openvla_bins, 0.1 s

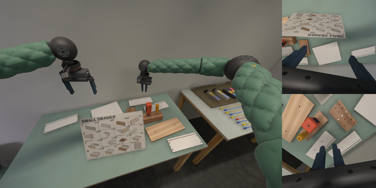R 27 -32 827, 0 78 62, -96 -17 22, 19. L -302 -13 520, 0 78 62, -100 0 0, 110. Base. Camera 801, 0 -78 -62

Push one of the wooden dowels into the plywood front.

118 138 140 128 131 130 43 128 128 128 128 128 128 255 128 128 128
